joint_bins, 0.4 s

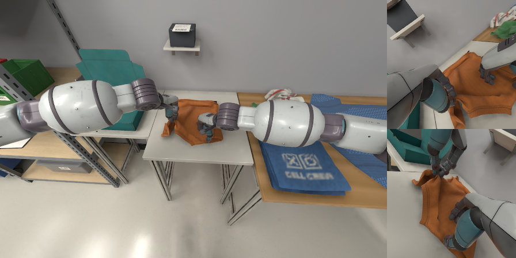R joints 98 45 -92 116 38 -60 61, 684 -58 22, 2 1 -100, 92 38 2, 45, tips 21 25 153, 30 91 154, 6 91 154. L joints 100 49 -84 116 42 -66 61, 724 103 99, 5 -1 -100, -97 25 -6, 0, tips 22 -52 152, 31 -69 155, 6 -65 152. Torso joints 433. Base. Head 0 48. Camera 216 0 585, 67 0 -74, 0 -100 0

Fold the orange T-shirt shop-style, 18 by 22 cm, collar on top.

128 128 128 128 127 128 128 36 129 146 124 128 117 126 128 122 127 128 128 128 128 128 128 128 0 128 128 128 128 128 128 128 128 128 128 128 128 128 128 128
